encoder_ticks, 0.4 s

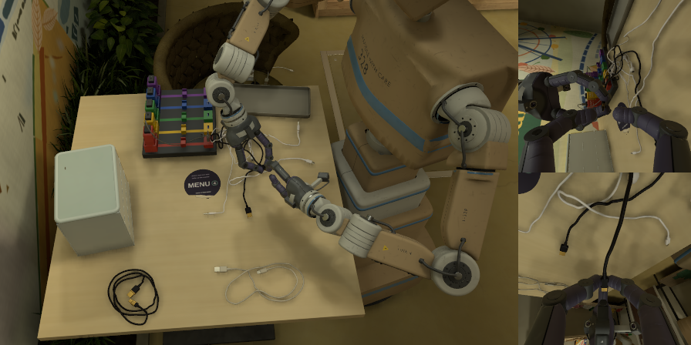R joints 106 -8 -121 55 -41 54 -26, 418 52 109, -30 44 -84, -92 -37 14, 4, tips 0 -11 145, 0 10 146. L joints 32 46 -44 114 -33 3 59, 411 73 110, 33 -91 -26, -22 20 -96, 19, tips 0 18 130, 0 -17 131. Torso joints 397. Base. Camera 685 729 1124, -20 -53 -82, -94 34 1
3257,1956,673,2675,1577,2666,1757,4,0,-11,145,0,10,146,2407,2576,1553,3340,1674,2087,2714,19,0,18,130,0,-17,131,397,0,0,2048

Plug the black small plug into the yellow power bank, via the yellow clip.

3246,2113,786,2856,1560,2478,1843,0,0,24,120,0,-40,102,2474,2549,1575,3258,1595,2145,2915,19,0,18,130,0,-17,131,397,0,0,2048
